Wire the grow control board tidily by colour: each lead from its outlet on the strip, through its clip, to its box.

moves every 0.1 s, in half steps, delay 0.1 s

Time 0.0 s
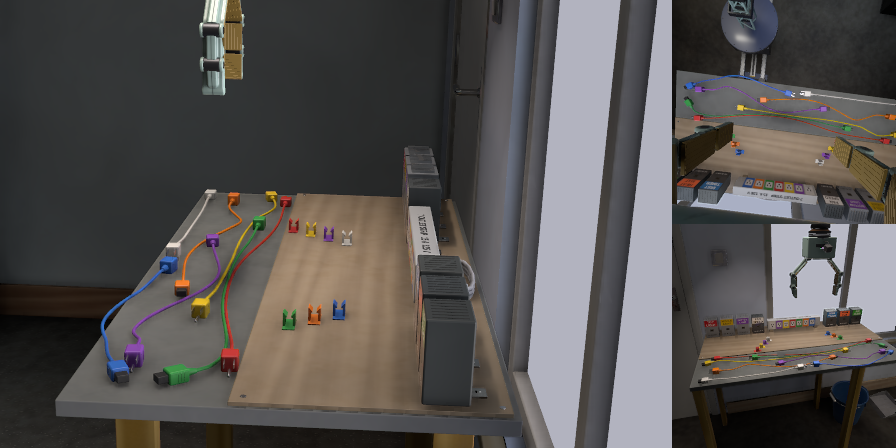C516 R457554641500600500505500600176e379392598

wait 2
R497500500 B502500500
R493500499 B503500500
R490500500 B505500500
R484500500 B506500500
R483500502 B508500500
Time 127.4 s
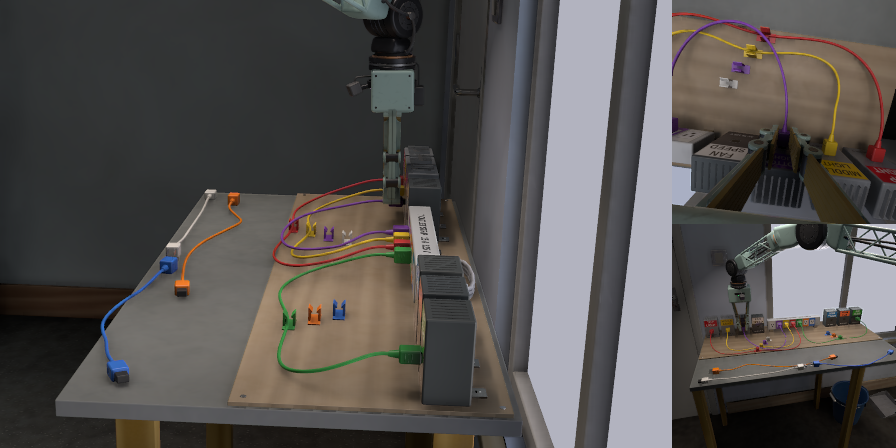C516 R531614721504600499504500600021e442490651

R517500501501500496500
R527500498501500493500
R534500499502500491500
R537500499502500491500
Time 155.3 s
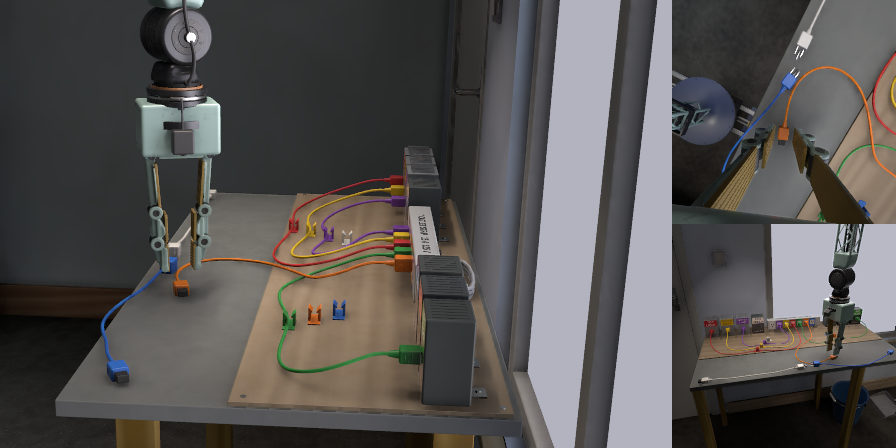C516 R442617619500600500596500529036e427416610

R500536500
R500544500500502500500
R500534500
R500518500
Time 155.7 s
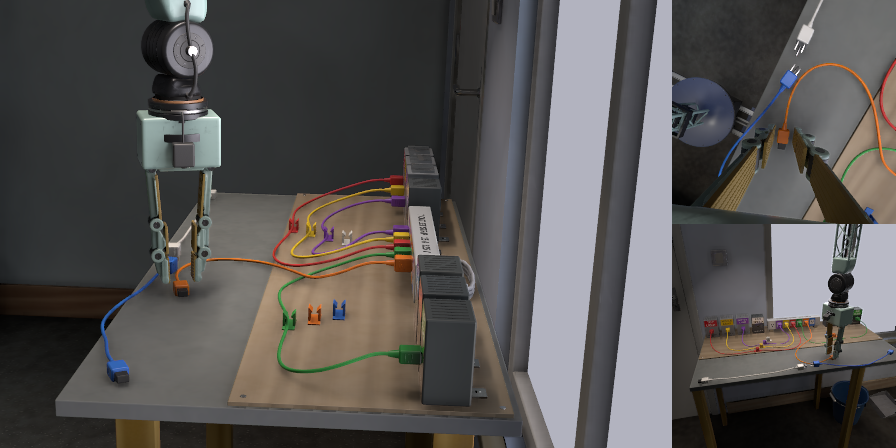C516 R443623619500600500596500528036e430421612

hold
R500500500
R498500499500500500464
hold
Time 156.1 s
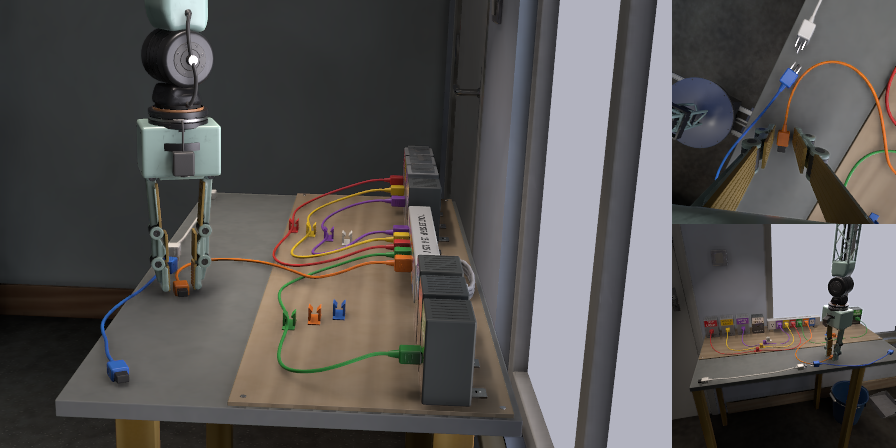C516 R443625619500600500596500528036e432423613

R500500500
hold
hold
hold
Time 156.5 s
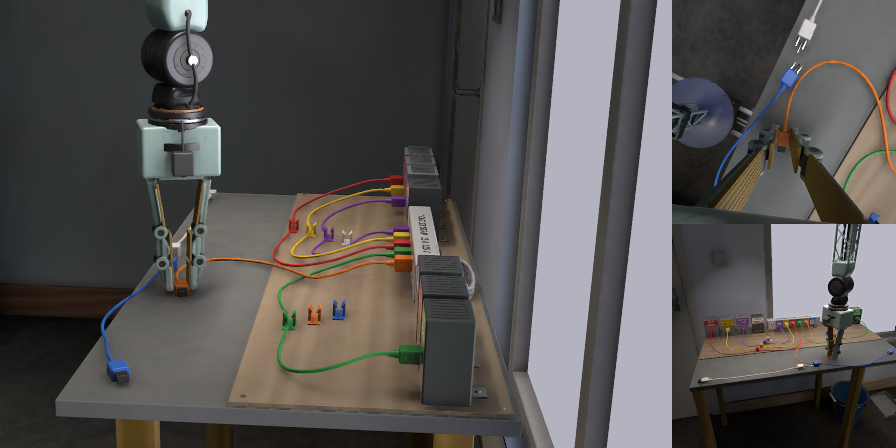C516 R442625618500600500596500528022e432423613

hold
hold
hold
hold
R503474500
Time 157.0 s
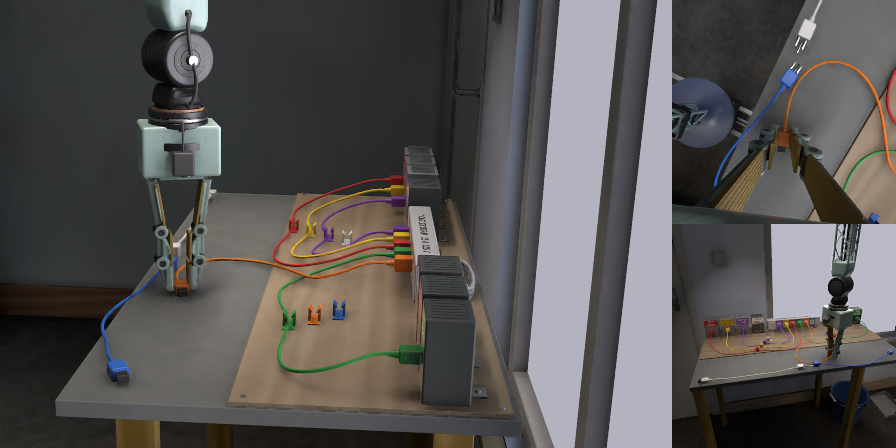C516 R442625619500600500596500528021e432423613

R510444497500498500500
R531422486500488500500
R559422478500476500500
R578426470499470502500
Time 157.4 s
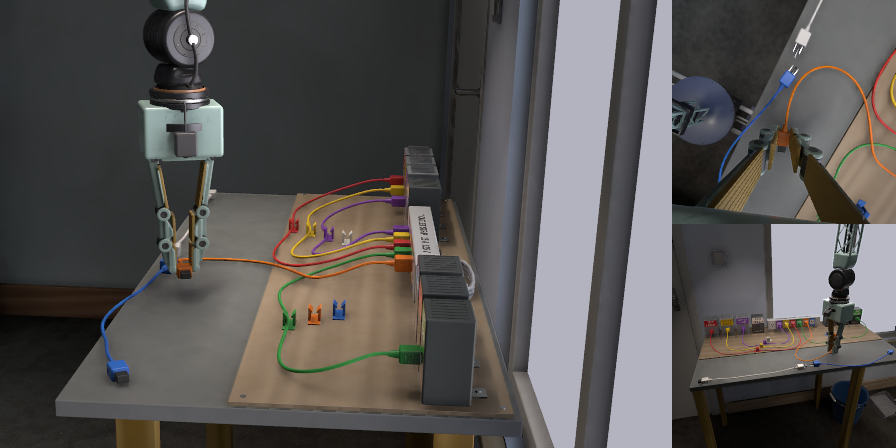C516 R445616618501600500595499531021e427415608

R586428466499468502500
R589436458500468500500
R590444451498466499500
R587456439500464497500
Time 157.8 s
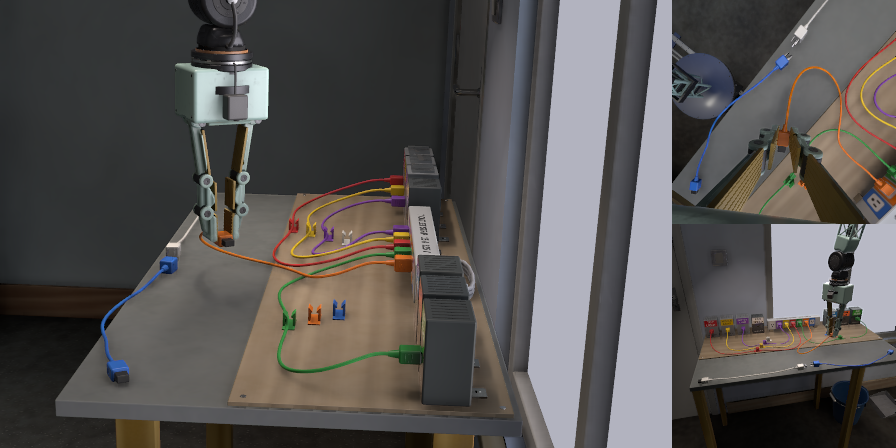C516 R462601611499600501586501552021e424406594

R583470428497466498500
R580484415498466496500
R575492412500466497500
R573498407498466496500
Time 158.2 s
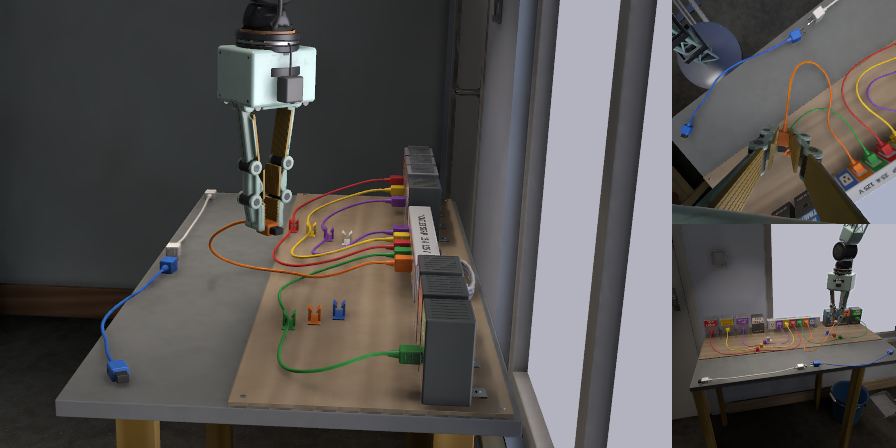C516 R479594597499600501570500571021e427404581

R573500407497468498500
R572500409497468498500
R573498407497468498500
R572500409497468498500
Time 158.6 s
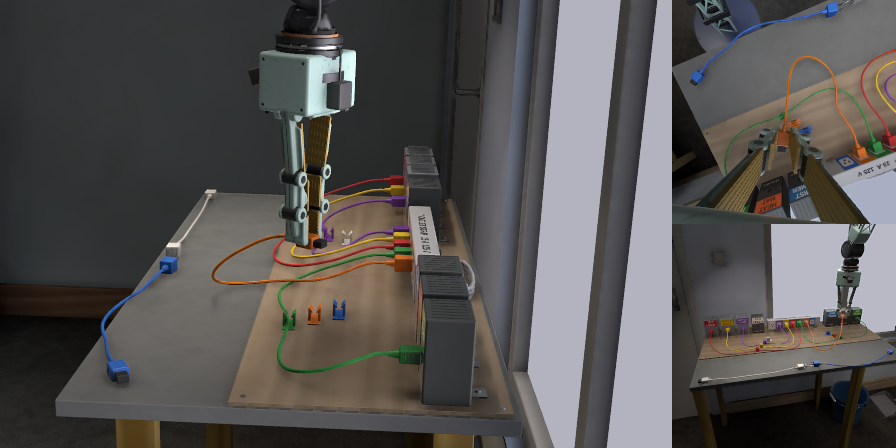C516 R494593578499600501551500586021e434408567

R572504409497466498500
R569520417497464498500
R561540429498464496500
R551572451498464496500
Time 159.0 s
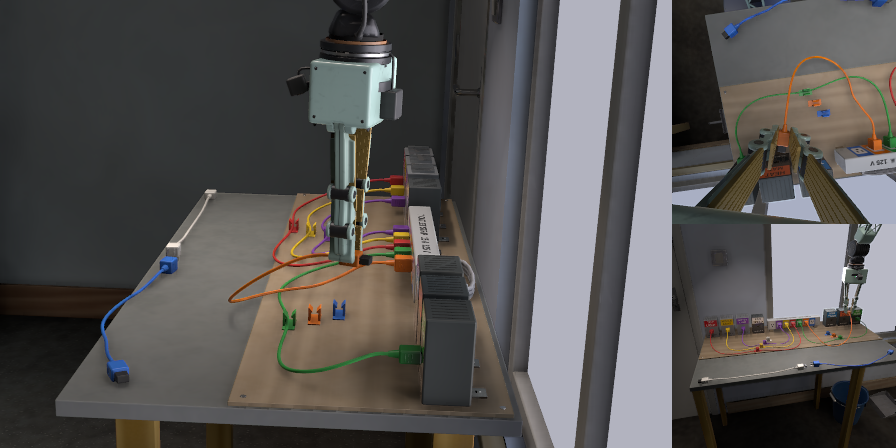C516 R508594560498600501528499596021e441414555

R540592473498466496500
R534588489497476495500
R530564498497488495500
R519530502
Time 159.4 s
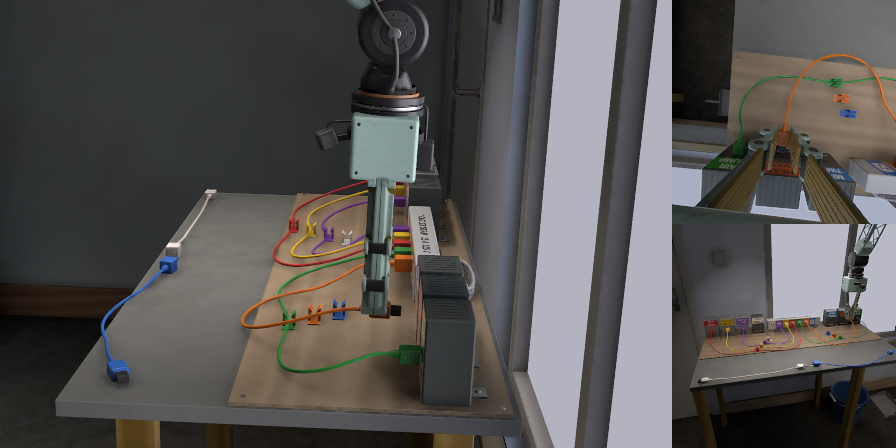C516 R517610552498600501506499600021e452428551

R506512502
hold
hold
R513500500
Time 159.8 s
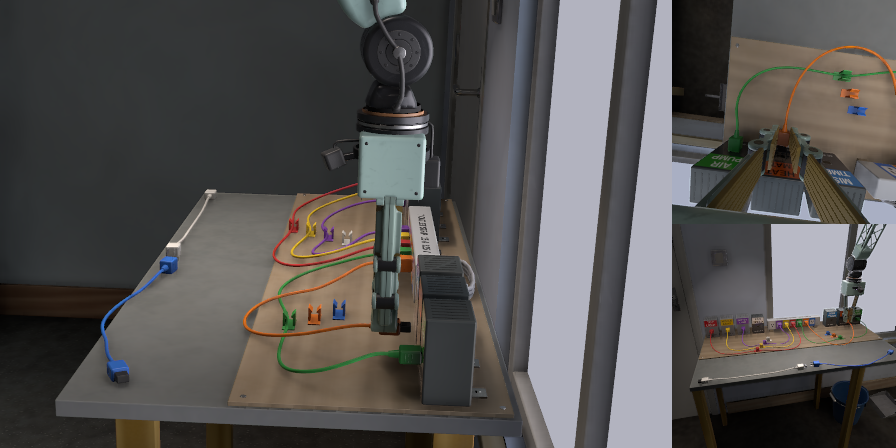C516 R519614552500600500504500600021e454431552

R523500500
R528502500500500500500
R526502500501500496500
R520500501
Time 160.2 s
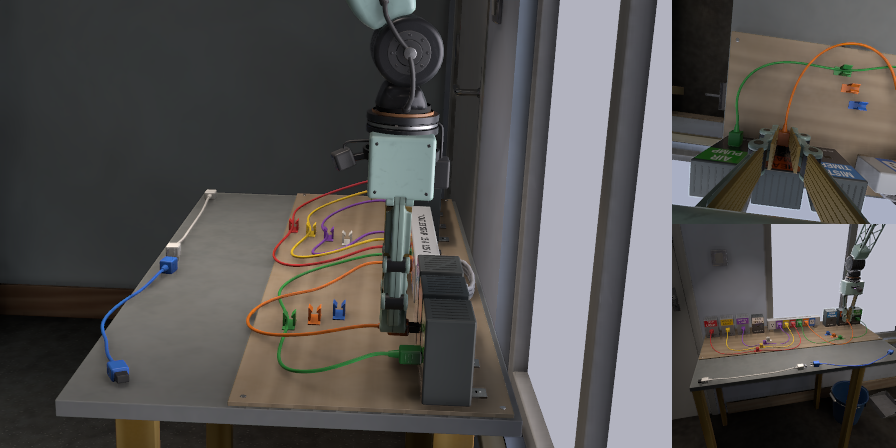C516 R523614552499600500504500600021e455433551

hold
hold
R517500498
R527500498499500494500
